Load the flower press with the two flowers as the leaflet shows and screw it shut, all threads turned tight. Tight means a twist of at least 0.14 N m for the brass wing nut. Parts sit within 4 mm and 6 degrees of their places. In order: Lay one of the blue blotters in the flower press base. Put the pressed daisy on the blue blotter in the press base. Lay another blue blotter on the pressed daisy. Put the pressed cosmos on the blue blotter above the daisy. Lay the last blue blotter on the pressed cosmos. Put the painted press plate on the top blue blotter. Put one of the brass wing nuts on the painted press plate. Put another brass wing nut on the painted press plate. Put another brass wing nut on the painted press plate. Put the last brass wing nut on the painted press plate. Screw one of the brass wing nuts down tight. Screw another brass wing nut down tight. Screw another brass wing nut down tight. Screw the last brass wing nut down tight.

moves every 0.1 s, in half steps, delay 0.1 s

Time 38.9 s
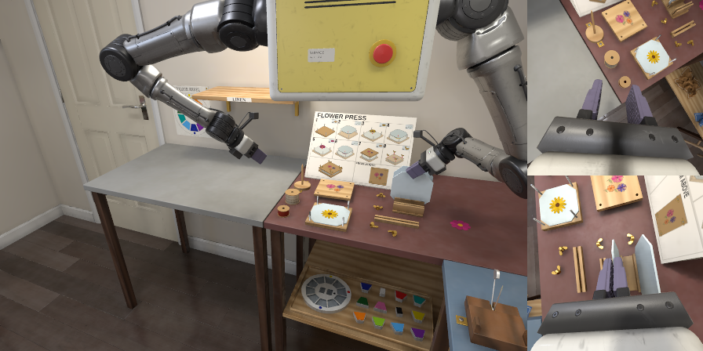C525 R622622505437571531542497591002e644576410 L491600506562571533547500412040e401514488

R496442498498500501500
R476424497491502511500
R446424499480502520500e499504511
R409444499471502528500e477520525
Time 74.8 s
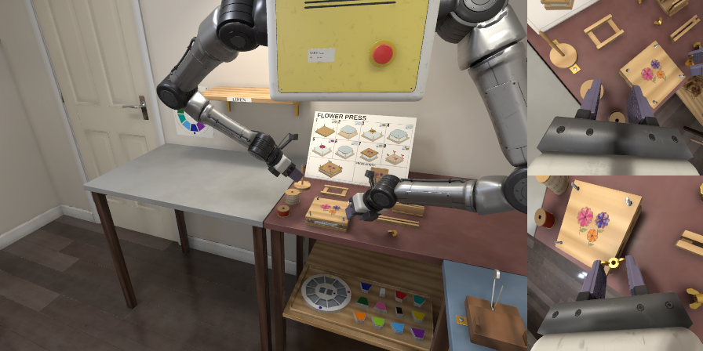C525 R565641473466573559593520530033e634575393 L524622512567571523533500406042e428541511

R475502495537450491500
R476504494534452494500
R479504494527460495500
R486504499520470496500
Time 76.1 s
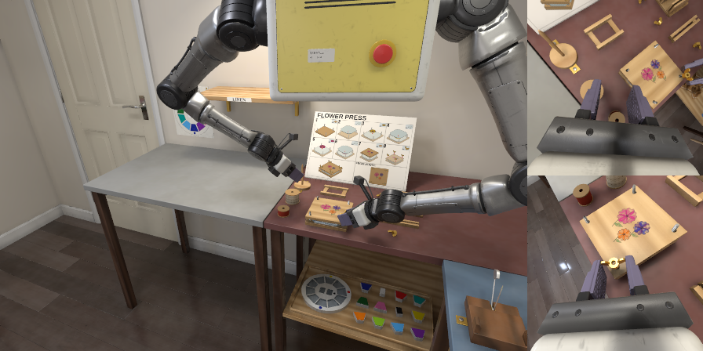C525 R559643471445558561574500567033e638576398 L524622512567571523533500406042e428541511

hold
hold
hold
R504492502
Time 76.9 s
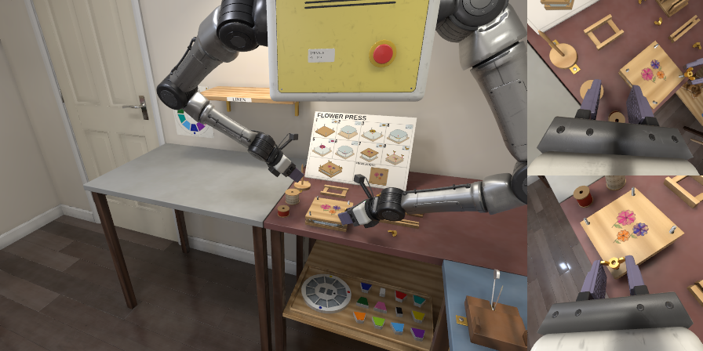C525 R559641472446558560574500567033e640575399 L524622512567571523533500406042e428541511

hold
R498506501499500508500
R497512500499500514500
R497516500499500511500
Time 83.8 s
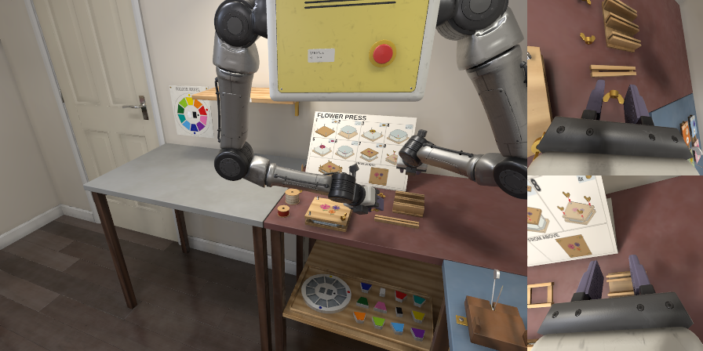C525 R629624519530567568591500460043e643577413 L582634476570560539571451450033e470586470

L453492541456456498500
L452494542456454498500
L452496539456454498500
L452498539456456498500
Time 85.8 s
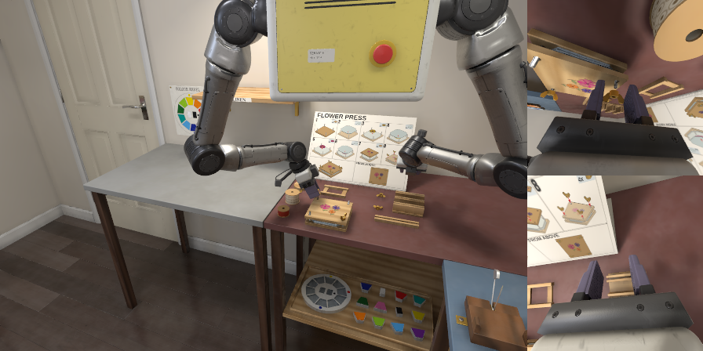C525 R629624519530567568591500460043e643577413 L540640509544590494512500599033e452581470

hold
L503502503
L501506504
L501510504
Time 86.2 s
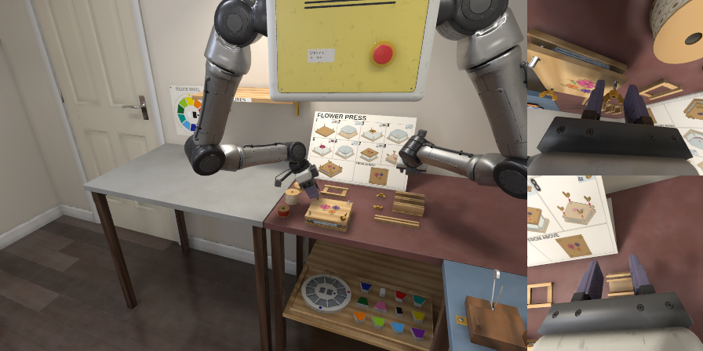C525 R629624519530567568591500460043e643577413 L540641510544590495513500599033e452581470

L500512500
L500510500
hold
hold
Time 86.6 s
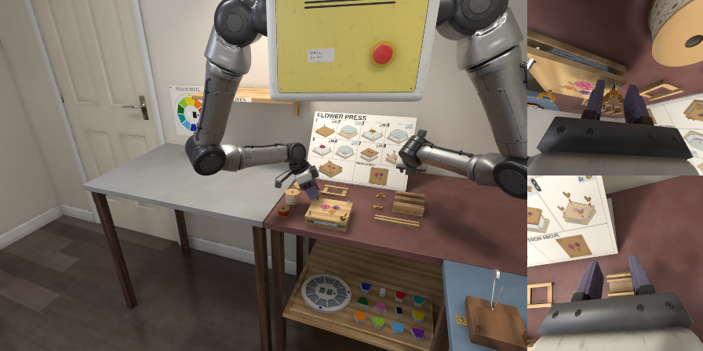C525 R629624519530567568591500460043e643577413 L540642510544589494513500599033e453581470

L499494498500500503500
L499484498
L500484500
hold
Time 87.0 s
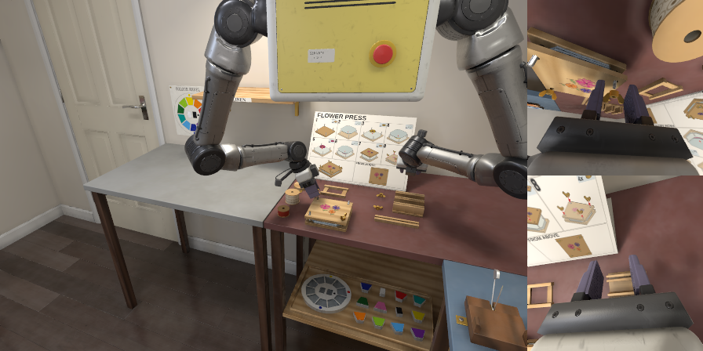C525 R629624519530567568591500460043e643577413 L540639510543590494513500599033e452581470

hold
hold
L500506500498506494500
L500512500496510490500
L498516501
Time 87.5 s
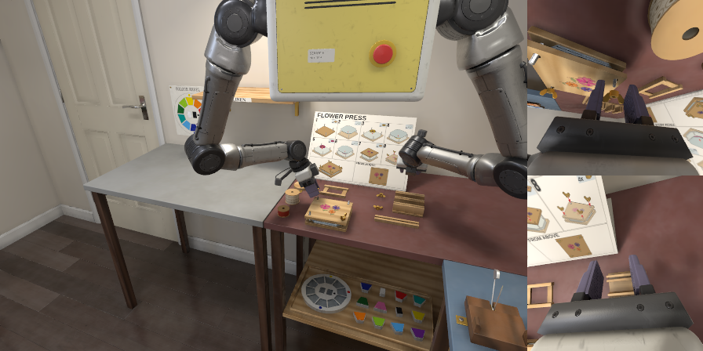C525 R629624519530567568591500460043e643577413 L540640510545589492515501599033e452580471

L500514500
L502508499
hold
hold
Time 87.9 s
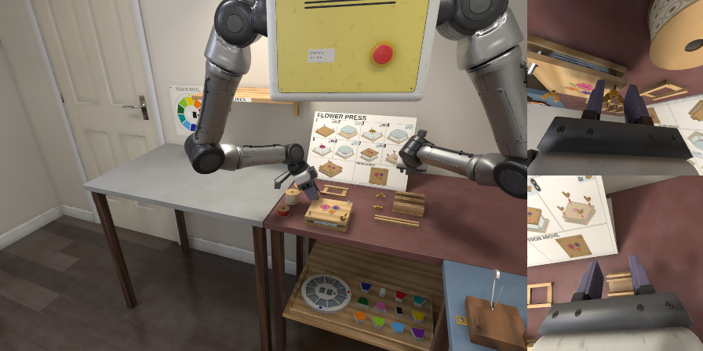C525 R629624519530567568591500460043e643577413 L540642510547588491517501598033e452581472

hold
L500506500
L500510500500500500510
L500508500500500500509
hold
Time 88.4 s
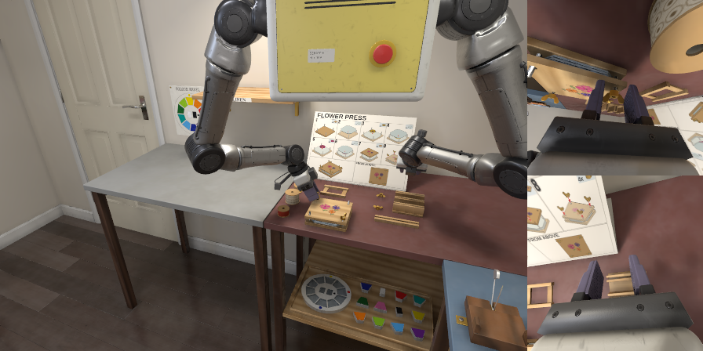C525 R629624519530567568591500460043e643577413 L540644510547588491517501598033e452581472

L500502500500500500500
hold
hold
R497500500498500501500 L498496501
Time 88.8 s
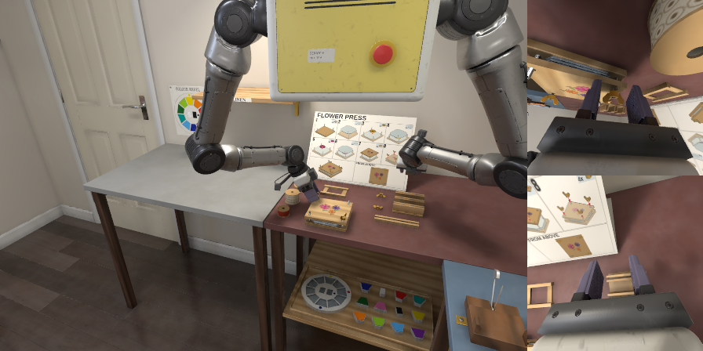C525 R629624519530567568591500460043e643577413 L540644510547588491517501598042e452581471

R485498495488500508500 L491472502504502499500
R465500488476500513500e499504517 L481448506511508501500
R443516481462498517500e490510528 L465446509528520502500
R427538474452498521500e476518537 L454458514544530502500
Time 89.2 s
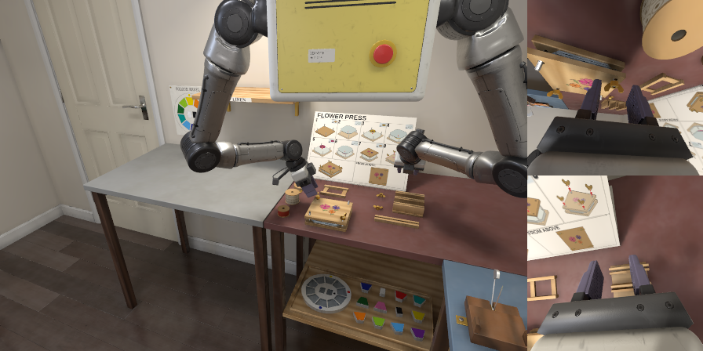C525 R623625517525579557592500460043e643578416 L537636511546589496524492597042e446578472

R421550471447498525500 L444470515551536503500
R421556468446498526500 L441476517552538508500
R426556469447498525500 L441480517550540512500
R431554473449498523500 L439482516549542513478
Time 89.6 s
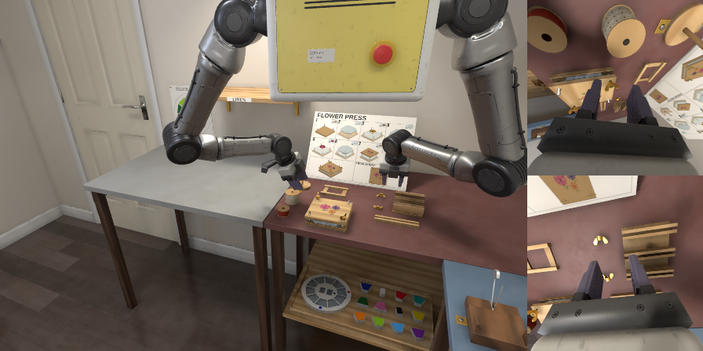C525 R607636510510597523592500461043e636582425 L525630514543589517549462578042e433570472

R446546478458500518500e460516540 L438484517547542515500
R463534485469500514500e467512529 L435486517547542517500
R481520490484500509500 L437486516545542522500
L438486514544542523500
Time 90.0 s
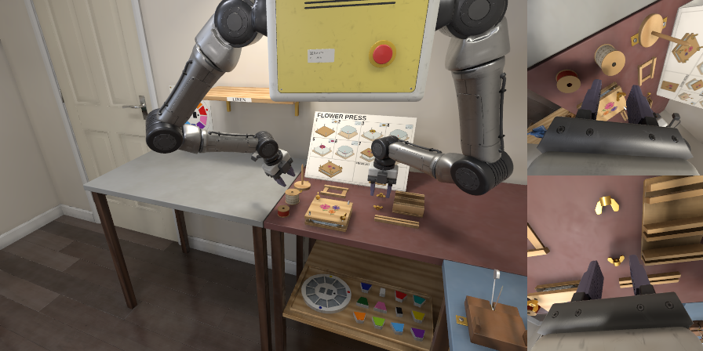C525 R598643506500600500592500461043e629585431 L511627516538586534574450544036e422561472

R500500500500500500500 L439486516542542524500
L437488516542542524500
R500500500 L437488516541544525500
L437488516539544527500
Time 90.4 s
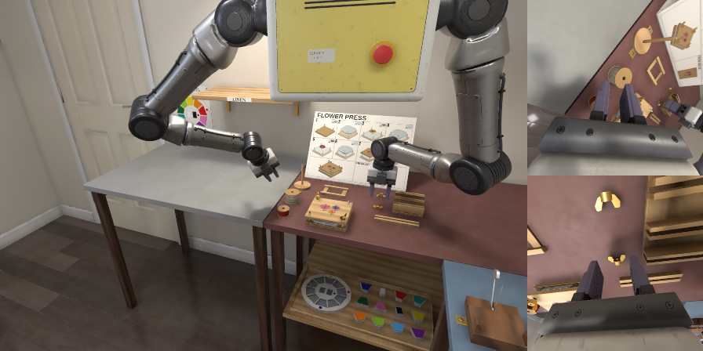C525 R598643506499600500592500461043e629585431 L499624519536581547590458504020e413551473

L438490514538544528500
L438492514536544529500
L438492514536544529500
L444494515535542528500
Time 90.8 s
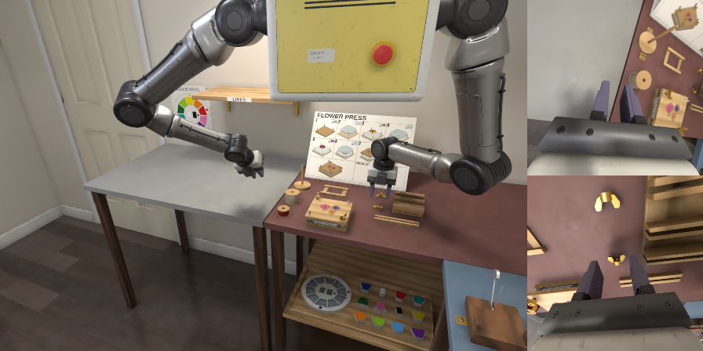C525 R599643506500600500592500461043e629585431 L486622522536575556592482466020e407541473

L454498511528534523500
L467500508520524517500
L483500504511512509500
hold
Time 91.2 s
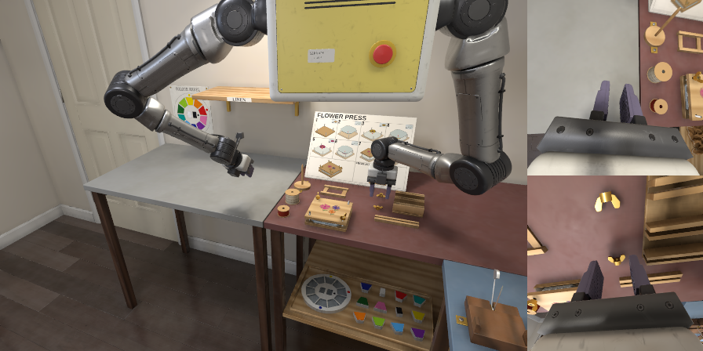C525 R598643506500600500592500461043e629585431 L478622524537571560585500448020e404536472

hold
hold
R501528502500502500500
R501554502500504500500
R500558500
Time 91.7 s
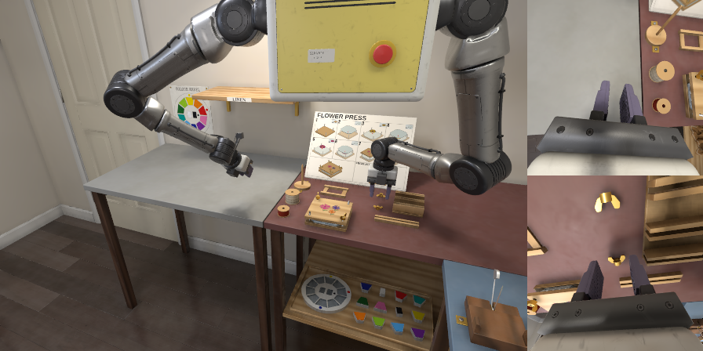C525 R599647506500600500592500461043e628585432 L479622524537571560585500448020e404536472

R500544500500502500500
R500524500
hold
hold
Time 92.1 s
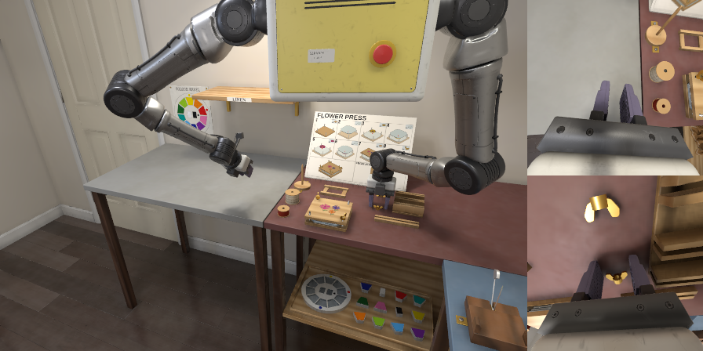C525 R599654507500600500591500459043e627585433 L478622524537571560585500448020e404536472

R500500500500500500482
hold
hold
hold
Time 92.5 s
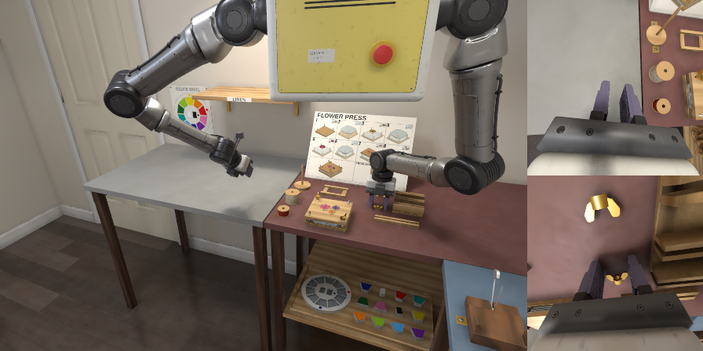C525 R599654507500600500591500459033e627585433 L478622524537571560585500448020e404536472

hold
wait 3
R497476500502500499500
R493450498509498498500e506498479
R475432495525496492500e503498455
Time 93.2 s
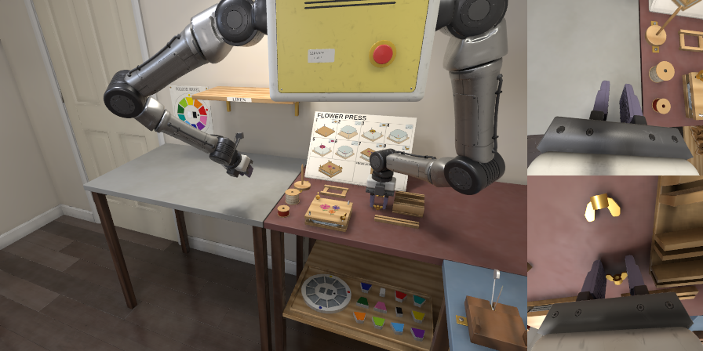C525 R598651507500600501591500459033e628585431 L478622524537571560585500448020e404536472

R455432488543494486500e496500437
R432442483552492484500e482500428
R421452479556492483500e467502425
R411462477556492483500e454500429
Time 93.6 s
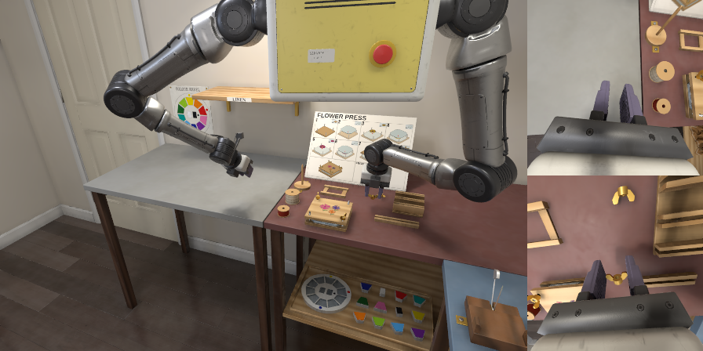C525 R588638504508595530593504464033e625585418 L479622524537571560585500448020e404536472

R408470474556492483500e446500433
R405476474556490483500
R405480474556490483500
R404482472556492483500
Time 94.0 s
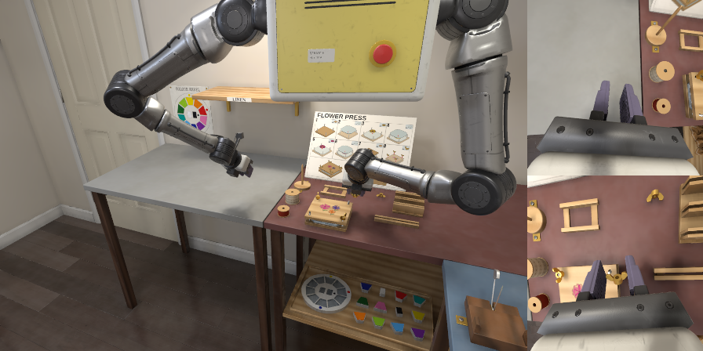C525 R570632498515574566596506472033e613585405 L479622524537571560585500448020e404536472

R404486469556492483500
R404490469556490483500
R406494471556490483500e453506519
R407502472555492484500e452510542
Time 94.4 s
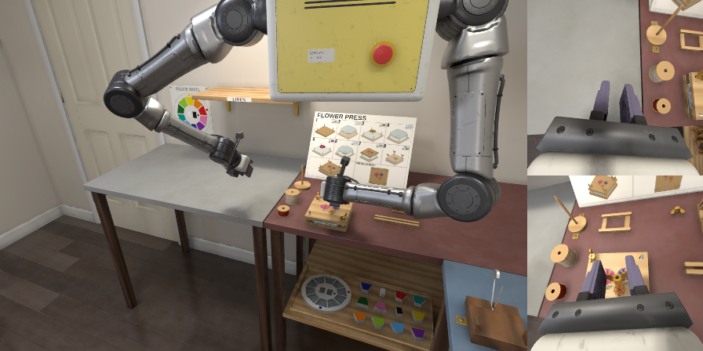C525 R550630491516541590598505480033e602585402 L478622524537571560585500448020e404536472

R413510473554492482500
R431520478546492486500
R454524484533494490500
R481518493519496494500
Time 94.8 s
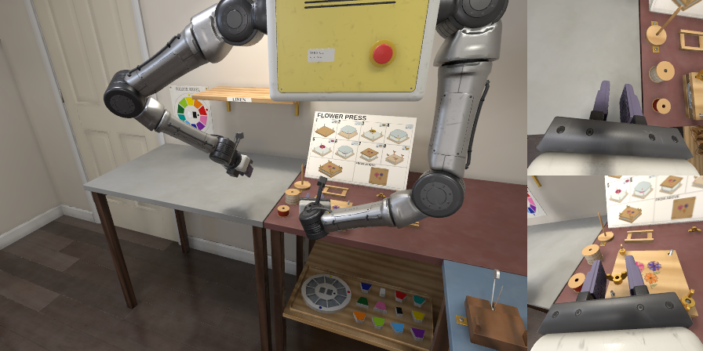C525 R534633485513505599599501486033e590587413 L478622524537571560585500448020e404536472

hold
hold
hold
R499502498500502503500
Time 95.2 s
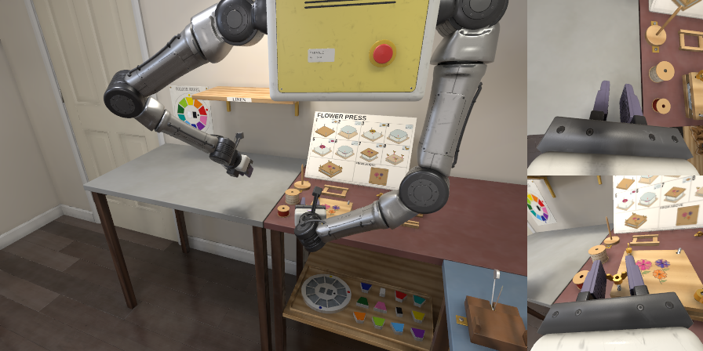C525 R532634485512500599599500488033e588587414 L479622524537571560585500448020e404536472

R500504497
R500506497500502503500
R500506500
R500508500
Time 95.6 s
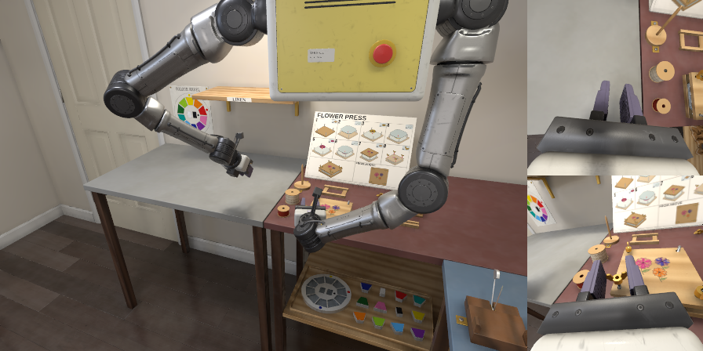C525 R532635484513500599599502487033e587587415 L478622524537571560585500448020e404536472

R500510500
R500508500
hold
hold
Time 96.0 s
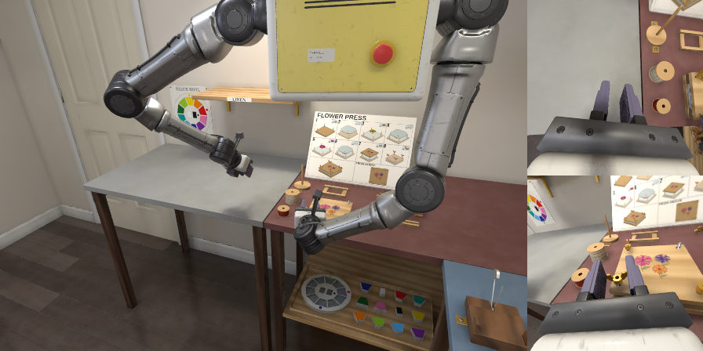C525 R532637484514500599599502486033e586587416 L478622524537571560585500448020e404536472

hold
R500506500
R500510500500500500510
R500508500500500500509
hold
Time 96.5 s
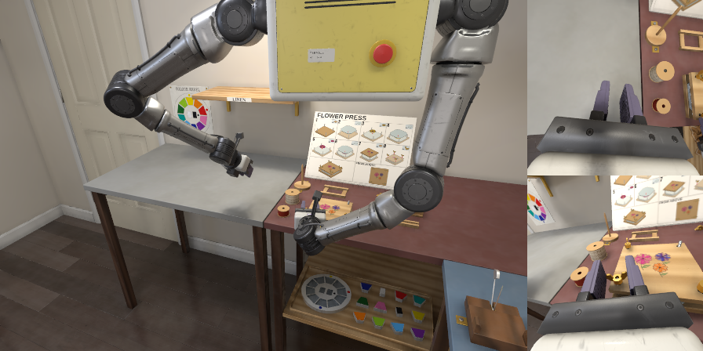C525 R532638484514500599599502486033e585587416 L478622524537571560585500448020e404536472

hold
hold
hold
R500494500
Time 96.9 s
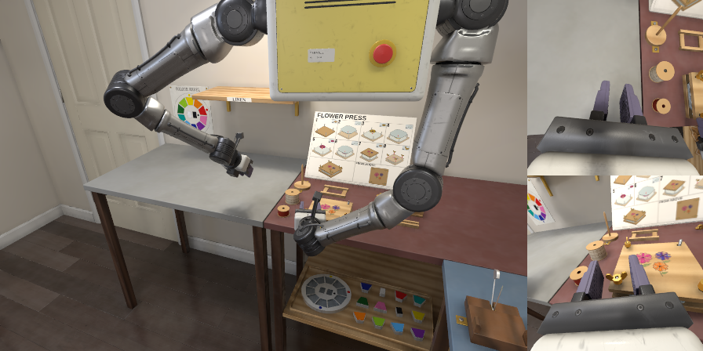C525 R532638484514500599599502486042e585587416 L478622524537571560585500448020e404536472

R503470497497502500500
R514444498494504500500
R550434515486510496500
R584442538476518494500
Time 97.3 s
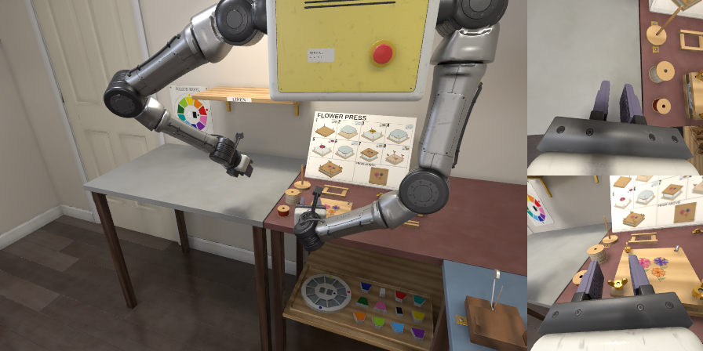C525 R534631484516503599599501484042e593586410 L478622524537571560585500448020e404536472

R611460557471520494500
R621482562469520495500
R626498562469520498500
R623508562467520502500 L500500500
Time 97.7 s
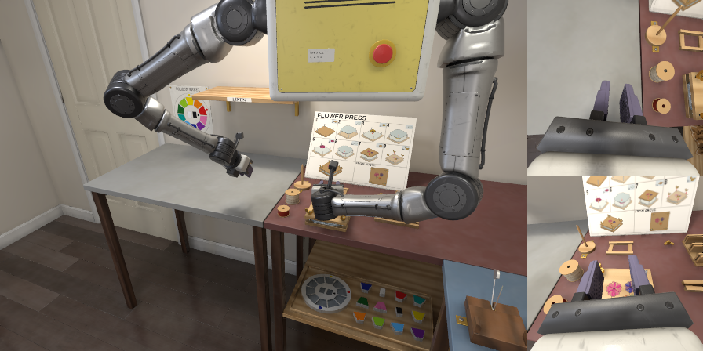C525 R557624496529523593596492472042e603585404 L478622524537571560585500448020e404536472

R622516561467520505500e534504515
R622522561468518509500
R621526562469514514500
R618532559470512518500
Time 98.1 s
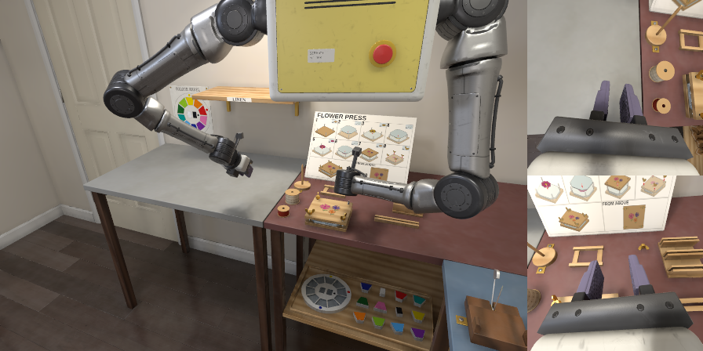C525 R582627510539544581592488462042e610586409 L478622524537571560585500448020e404536472

R611542557474508522500
R601548552477506525500
R575548541484502524500
R545544524493498519500
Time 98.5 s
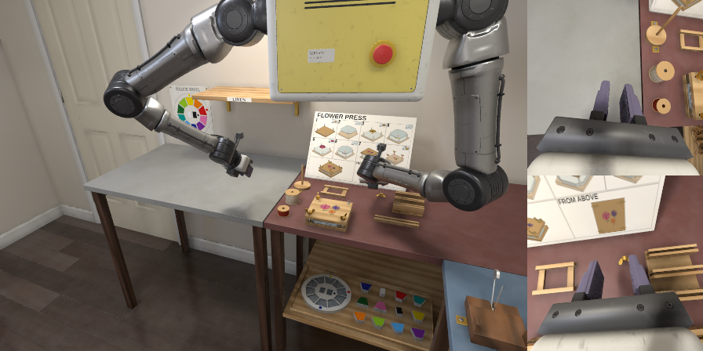C525 R603636522535563569591495459042e621586419 L478622524537571560585500448020e404536472

R518530508496498511500
hold
hold
hold
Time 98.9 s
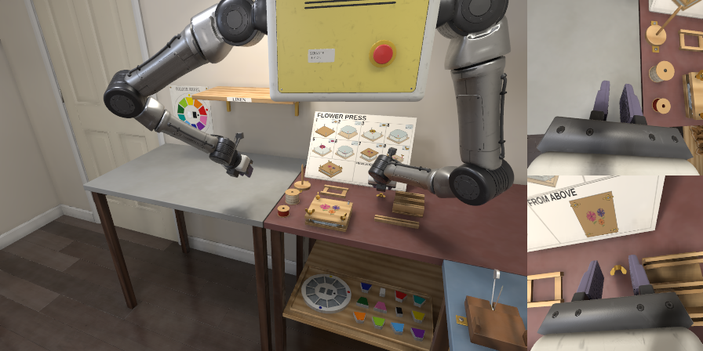C525 R607641524530567568592500460042e624586421 L478622524537571560585500448020e404536472

hold
R500500500
R501514504
R505536512500502500500
R505550514
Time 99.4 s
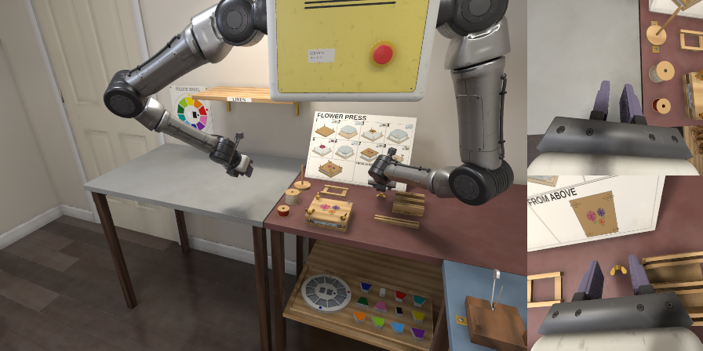C525 R607643524530567568591500460042e623586422 L478622524537571560585500448020e404536472

R502546509500502500500
R500532500
R502516499
hold
